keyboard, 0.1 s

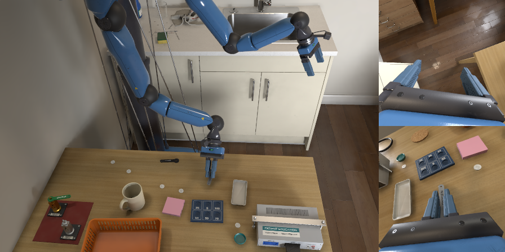R 13 1140 876, -15 65 -74, -95 11 29, 14. L 500 856 1230, 41 89 -18, -60 11 -80, 94. Base. Camera 1183, -5 69 72, 100 7 0

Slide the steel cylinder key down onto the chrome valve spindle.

R> a2 r19 s1 k1 l4 x14
